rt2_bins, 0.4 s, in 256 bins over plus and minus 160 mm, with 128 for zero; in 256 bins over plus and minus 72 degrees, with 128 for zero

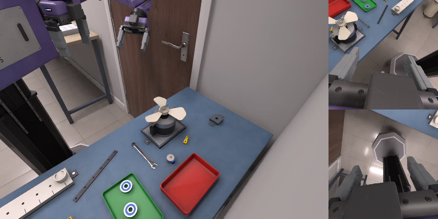R 357 35 333, 0 0 -100, 0 -100 0, 94. L 445 234 263, 3 -80 -60, -100 -4 0, 94. Base. Camera 753 -388 544, -18 71 -68, 96 26 1

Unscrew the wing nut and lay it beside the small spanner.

0 128 128 128 128 128 128 0 128 127 128 128 128 128 0 146 129 137
